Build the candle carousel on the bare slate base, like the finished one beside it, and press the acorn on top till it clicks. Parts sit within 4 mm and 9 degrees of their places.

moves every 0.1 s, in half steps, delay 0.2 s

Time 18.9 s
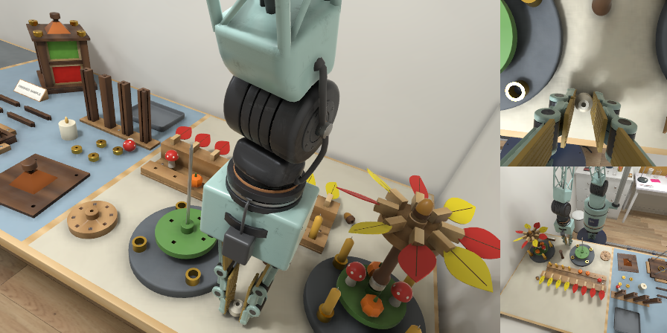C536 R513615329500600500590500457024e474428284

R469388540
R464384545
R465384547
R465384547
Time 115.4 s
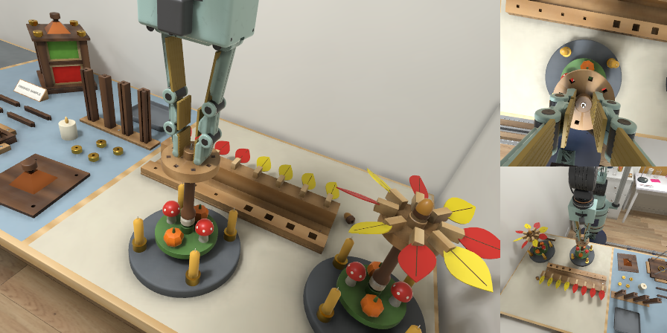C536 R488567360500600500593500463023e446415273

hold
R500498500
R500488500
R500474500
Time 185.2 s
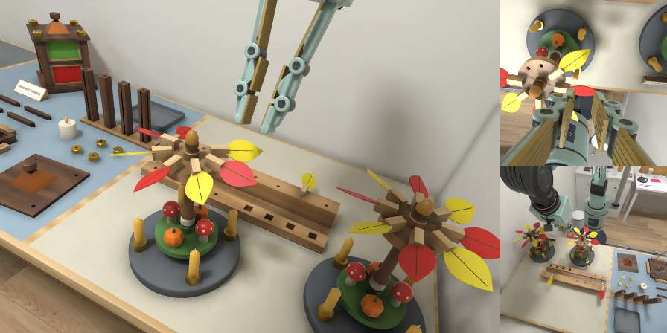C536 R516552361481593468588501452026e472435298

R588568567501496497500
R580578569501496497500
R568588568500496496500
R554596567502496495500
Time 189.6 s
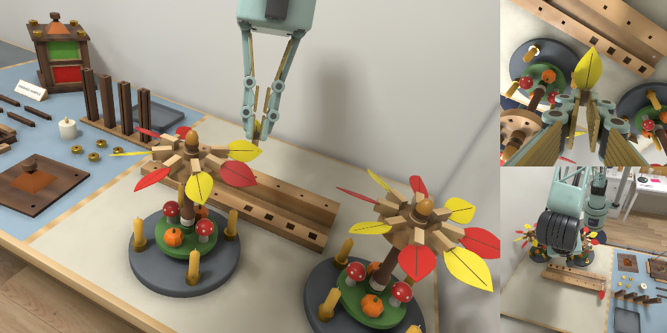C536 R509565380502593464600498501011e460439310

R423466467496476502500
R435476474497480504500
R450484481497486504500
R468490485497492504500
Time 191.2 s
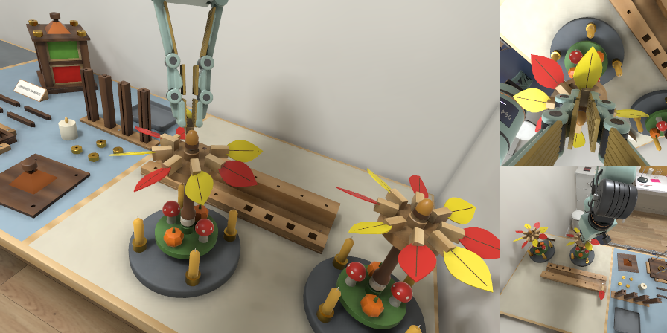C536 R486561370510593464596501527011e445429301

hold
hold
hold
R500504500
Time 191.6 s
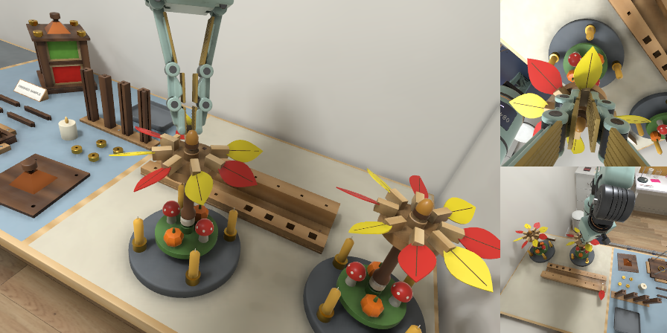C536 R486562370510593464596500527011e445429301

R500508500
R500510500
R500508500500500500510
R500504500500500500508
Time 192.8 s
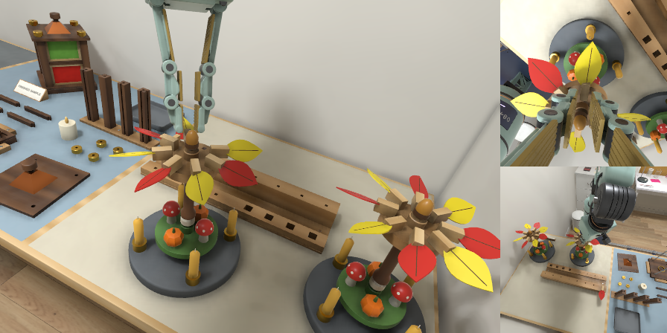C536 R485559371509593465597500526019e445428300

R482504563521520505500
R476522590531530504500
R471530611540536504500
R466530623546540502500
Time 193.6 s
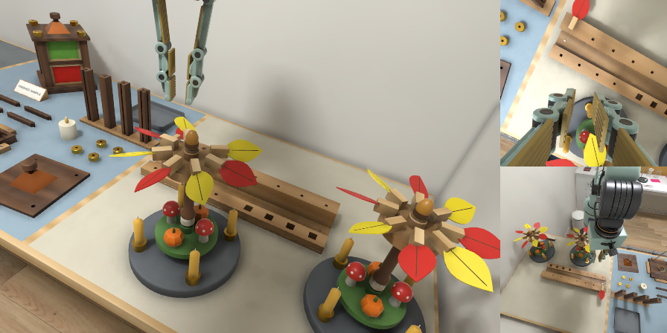C536 R475566408502600504599499485026e444430303

R477596583537528493500
R483602569529522492500
R485594555525516492500
R487576540520512495500
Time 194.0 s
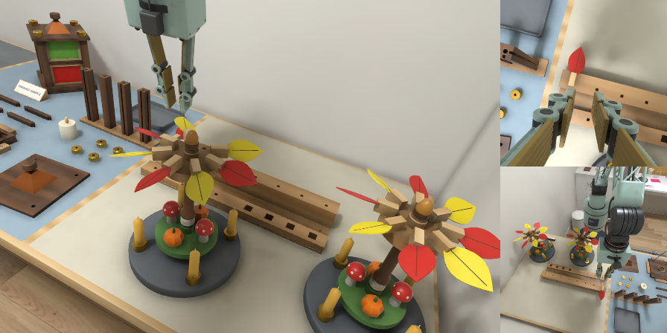C536 R471582425509597523594499467026e441433309

R490564530516508496500
R494542519512506496500
R496528511
R498512505504502498500
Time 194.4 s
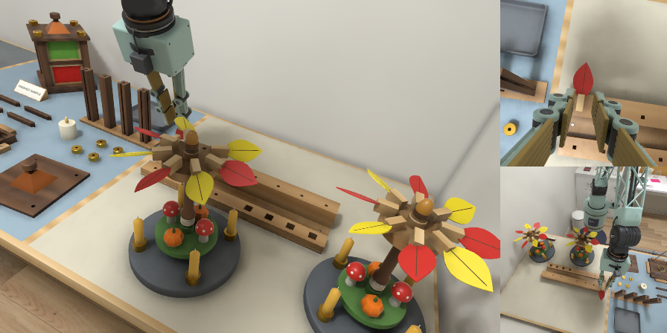C536 R469597433515593533591500459026e439440319

hold
hold
hold
R500510500
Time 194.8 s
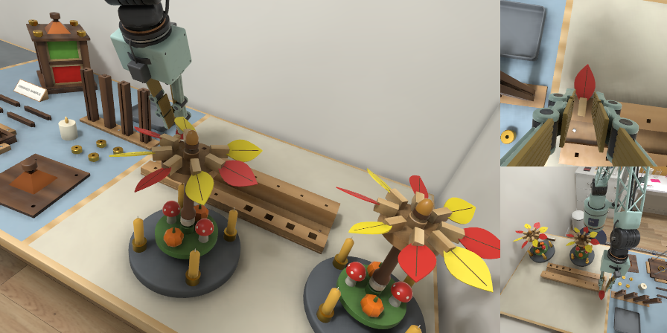C536 R469599434516593534591500458026e439441319

R500518500
R500528500
R500530500
R500526500
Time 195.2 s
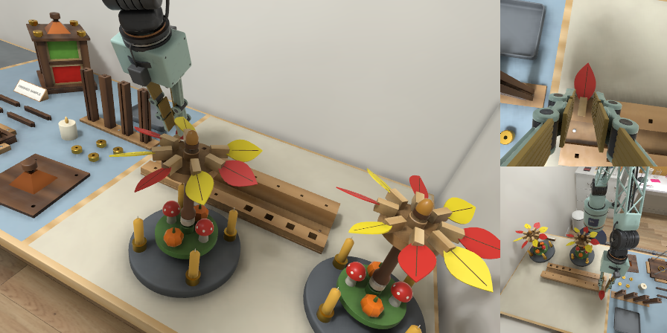C536 R469602434516593534591500458026e439442321

R500520500500500500474
hold
R501502502
hold
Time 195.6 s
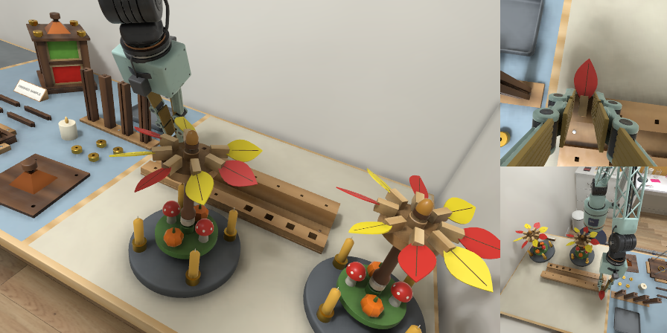C536 R469606434516593534591500458026e439444323

hold
hold
R500498500
R500488500
R500474500
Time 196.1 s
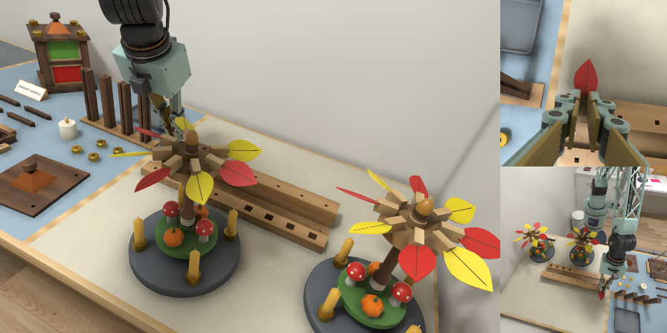C536 R469606434516593534591500458011e439444323

R500458500
R503448496
R513442482
R526440467500502500500
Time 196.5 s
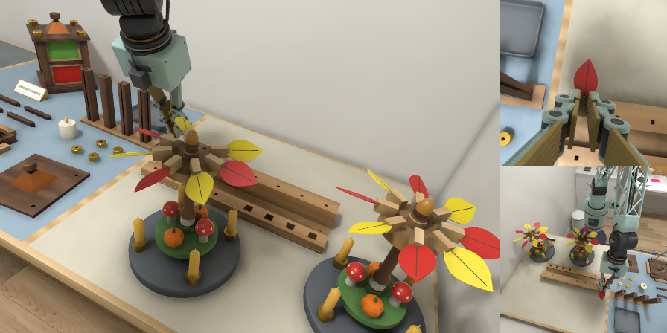C536 R469600434516593534591500458011e439440319

R544436444
R560428427498504501500
R568420416498504501500
R567420412498504501500
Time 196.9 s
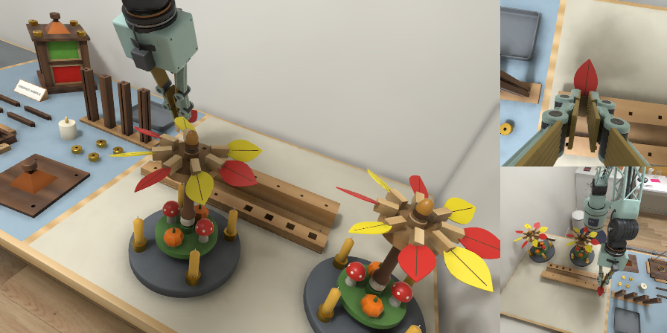C536 R476587425517592535590500457011e441431306

R560424402496504500500
R549428394496506500500
R534436386
R522442379497506499500
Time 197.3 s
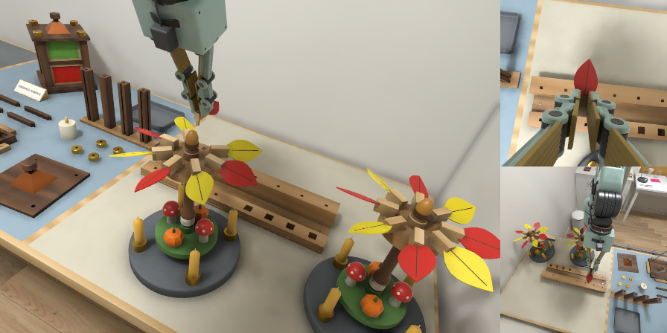C536 R487573409516592535589501455011e443423291

R515450383
R508458393496504500500
R505468412494504501500
R502476429
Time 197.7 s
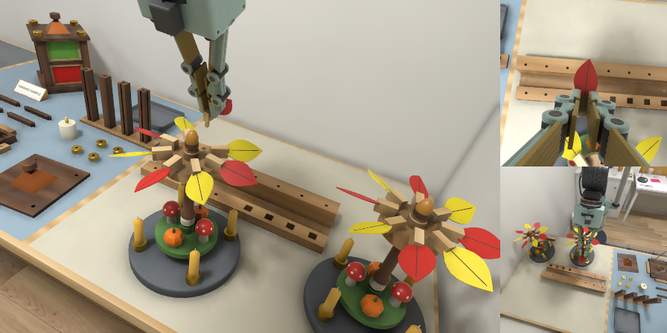C536 R493560385518592536588502452011e440413268

R501484453
R502490472496502500500
R501496488
hold
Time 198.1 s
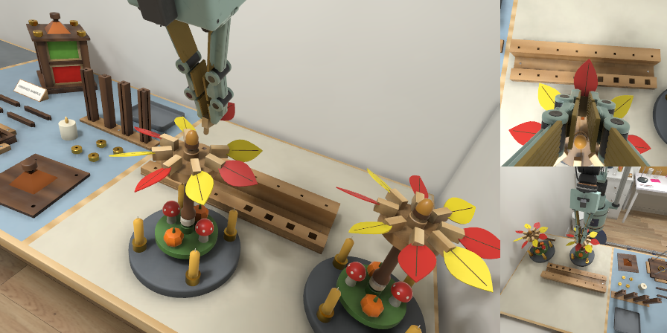C536 R493555370518592534587501451011e436409254

hold
hold
R501512502503498501500
R498526501504496503500
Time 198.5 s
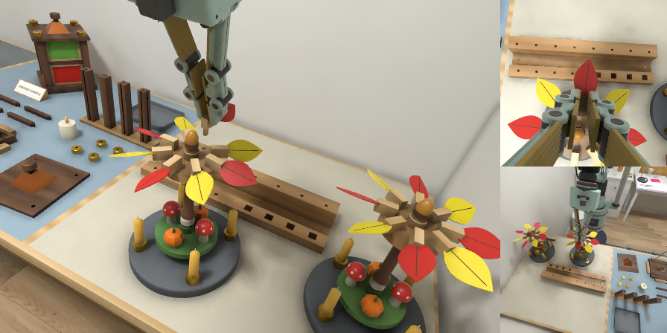C536 R494554368518593533587500450011e436408254

R500534500504496503500
R500530500
R500522500
R498518501500498500500
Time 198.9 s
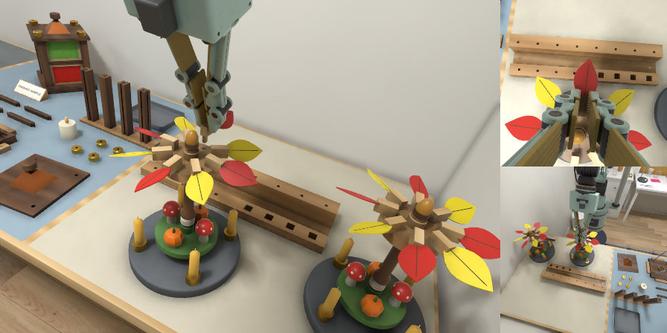C536 R493559369516592535588502452011e438409256

hold
hold
R500500500
hold
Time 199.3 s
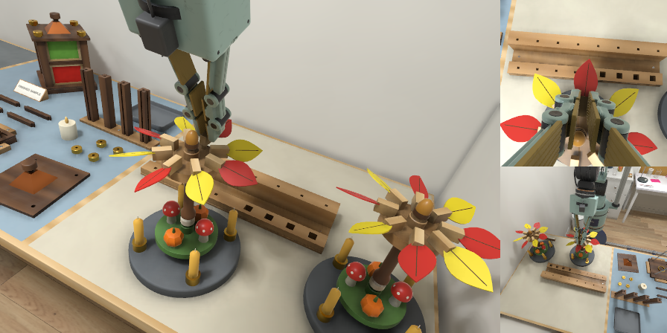C536 R493562369516592535588502453011e439410257

hold
R500504500
R500508500
R500510500
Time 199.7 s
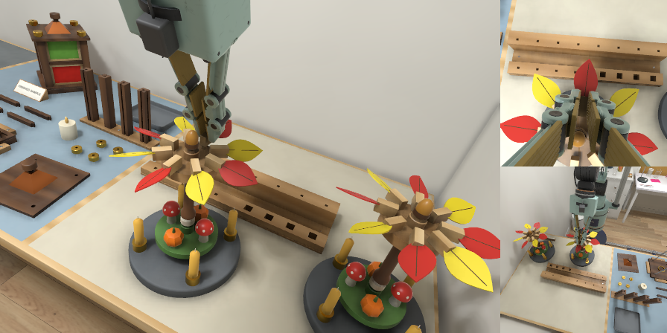C536 R493562369516592535588503453011e439410258

R500508500500500500510
R500504500500500500508
hold
hold
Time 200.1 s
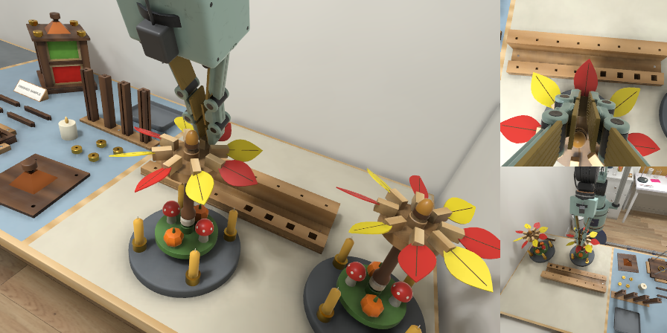C536 R493564369516592535588503453011e439410259

R500498500
R500486500
R499472498
R497454495495500503500
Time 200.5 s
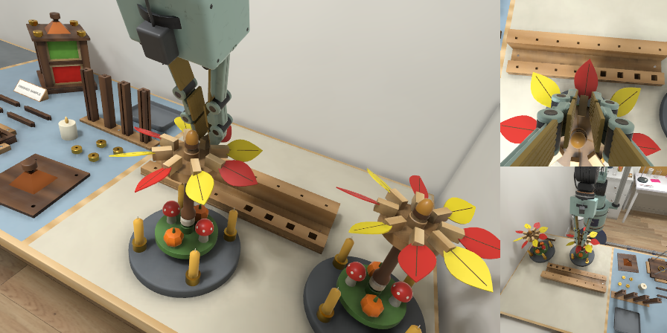C536 R493564369516592535588503453019e439410259

R495442489488500506481
R488444481473500514500
R483454471462500517500
R483474471460500518500
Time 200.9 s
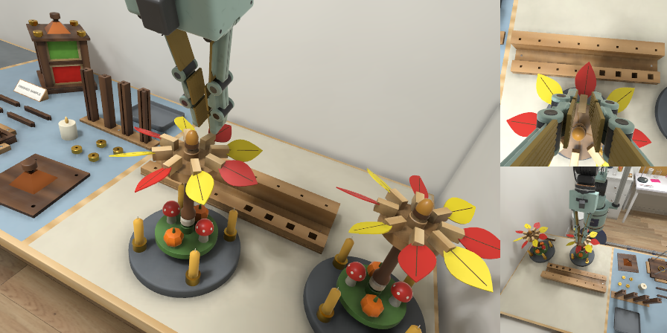C536 R493556368514594532588502453019e437409255

R483484471463500516500
R487496479472500512500
R493500486481500507500
R496500493491500505500
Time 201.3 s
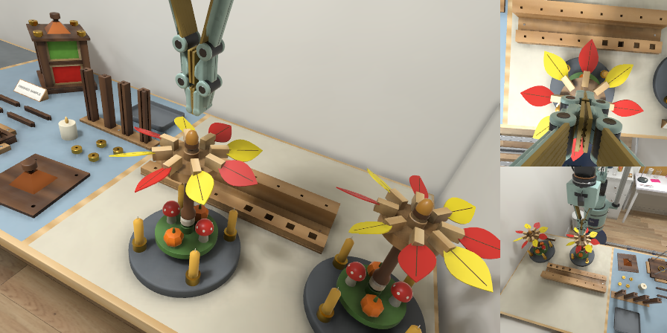C536 R489549362504600509588501452000e440410260

R499500498
hold
hold
R500514500
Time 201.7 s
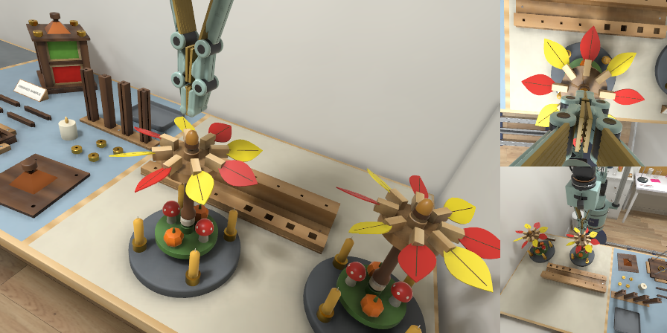C536 R488548360500600501588500452000e441412264

R500528500
R502536499498498501500
R501534497
R500528500500500500500
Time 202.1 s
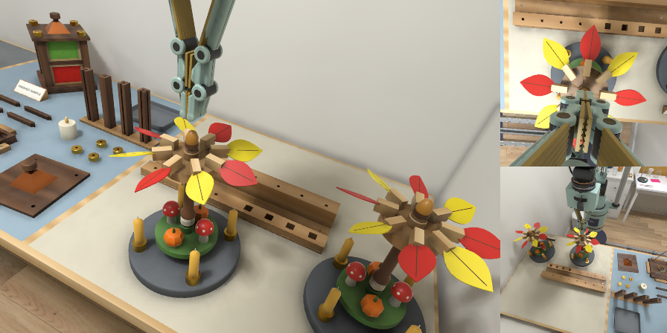C536 R488552360500600500588500453000e443413267

R500522500
R500518500
R500524500
R500528500
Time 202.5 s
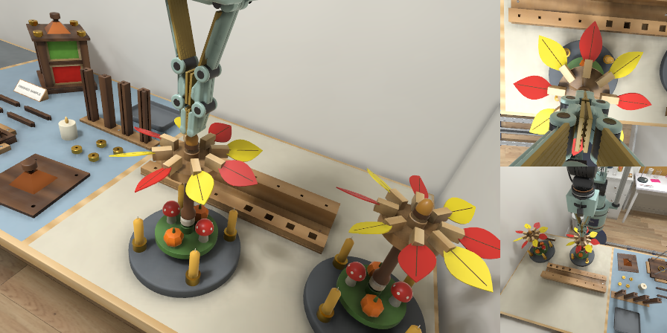C536 R488556360500600500588500453000e443413268

R500534500
hold
hold
R500522500
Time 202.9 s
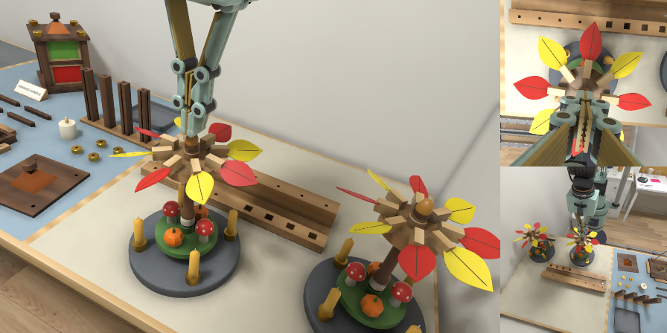C536 R488556360500600501588500453000e443413268

R500510500
R500500500
R500492500500500500527
R500490500
hold
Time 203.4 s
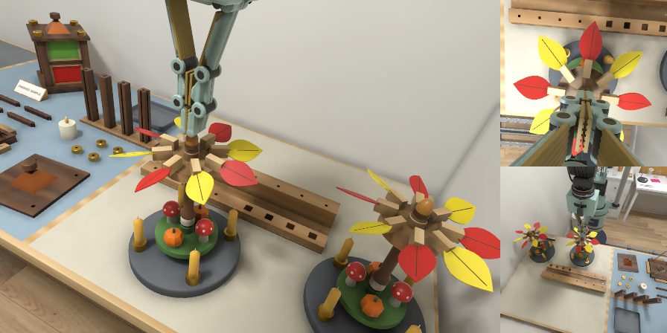C536 R488556360500600500588500453000e443413268

hold
hold
hold
R500502500
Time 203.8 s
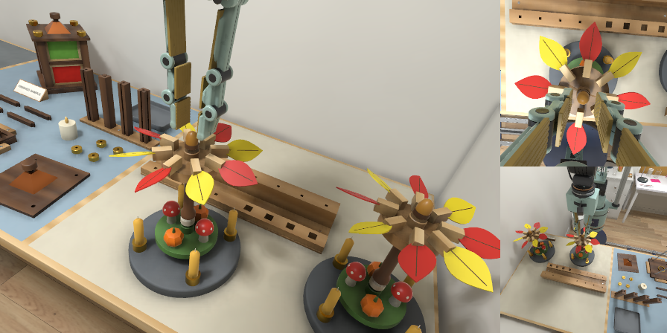C536 R488555360500600500588500453033e443413267

R500508500
R500516500
R500524500
R500528500
R500524500
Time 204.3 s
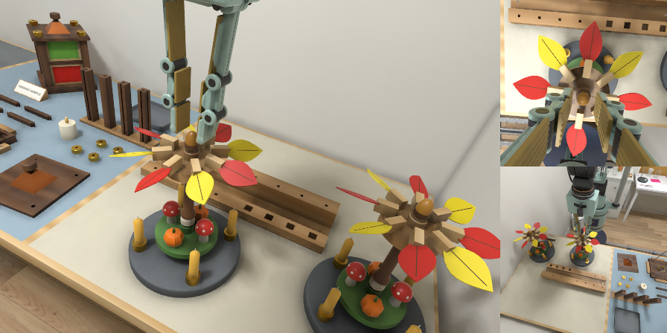C536 R488558360500600500588500453033e444413268

R500518500
hold
hold
hold
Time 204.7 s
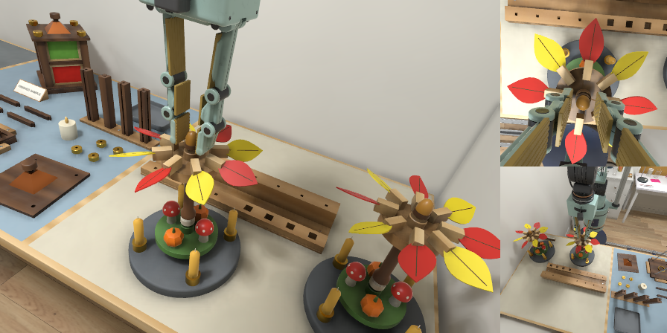C536 R488562360500600500588500453033e444414270

R500500500500500500477
hold
hold
hold
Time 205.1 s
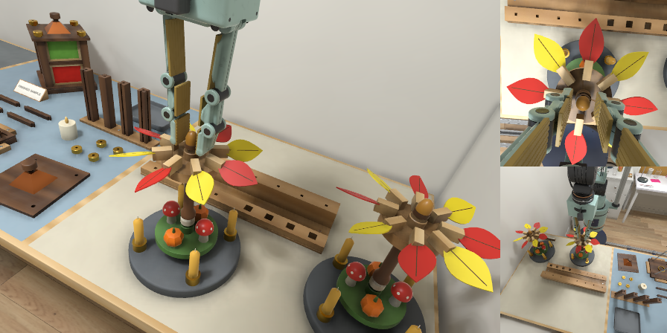C536 R488562360500600500588500453027e444414270

R500500500
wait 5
R500498500
hold
hold
R500498500500500500514
hold
hold
hold
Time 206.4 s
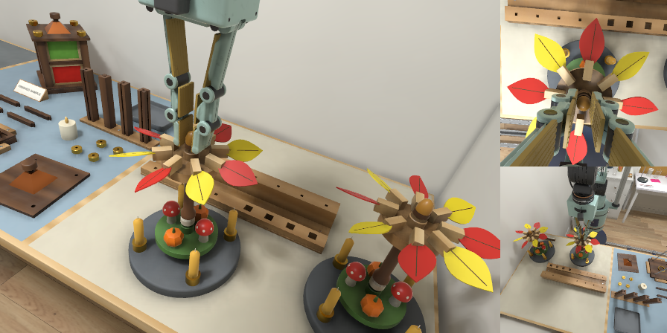C536 R488562360500600500588500453020e444414270

hold
hold
R500494500
R500484500
R499466498
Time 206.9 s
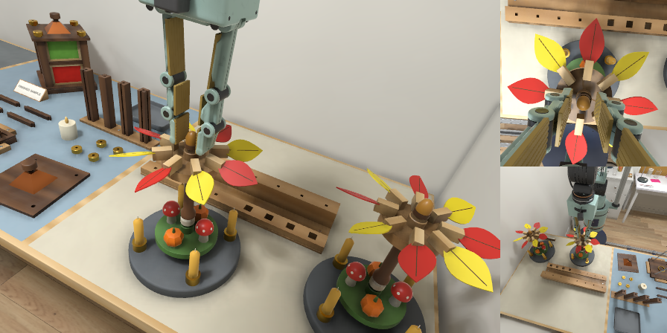C536 R488561360500600500588500453034e444414270

R498446496
R494428483500500500540
R485420465500500500540
R477422451498500501540
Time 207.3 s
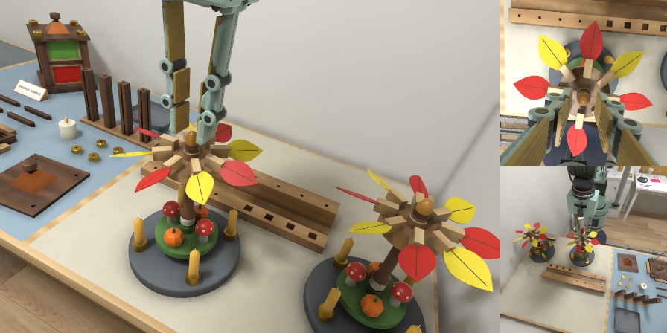C536 R488555360500600500588500453034e443413267

R476430447498500501540
R478442453498500501539
R481454458
R486466471
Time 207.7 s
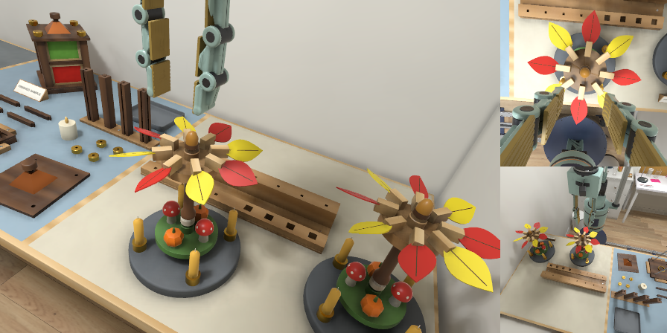C536 R484538350500600501588500453073e434407250

R491480482
R495490491
R498496496
hold
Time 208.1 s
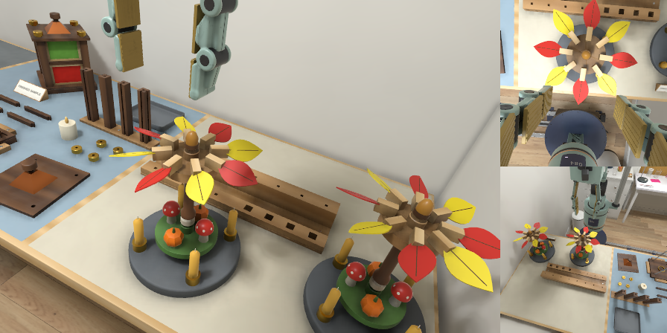C536 R481531344500600501588500453090e432406244

hold
hold
hold
hold
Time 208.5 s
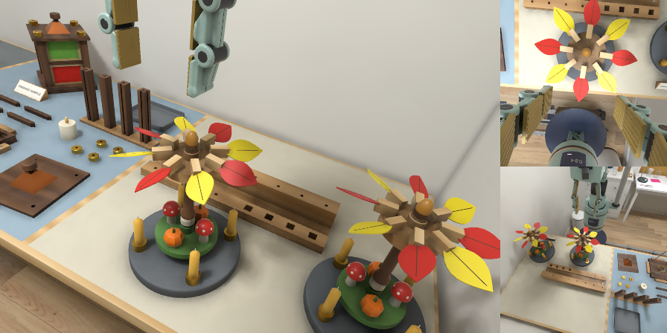C536 R481531344500600500588500453090e432406244

hold
hold
hold
hold
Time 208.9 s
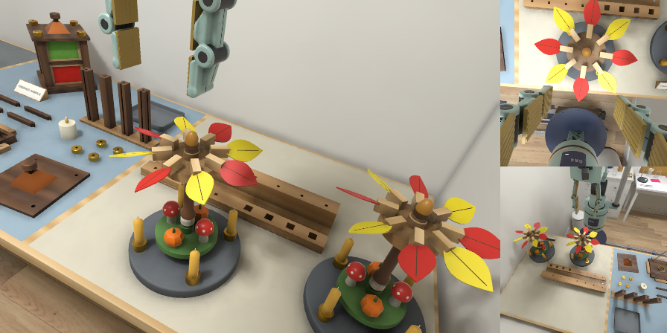C536 R481531344500600500588500453090e432406244

hold
hold
hold
hold
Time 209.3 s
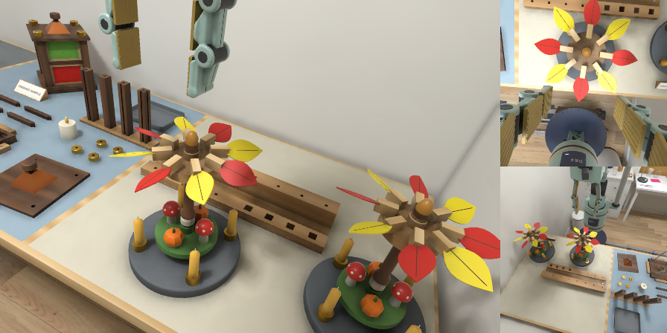C536 R481531344500600500588500453090e432406244

done
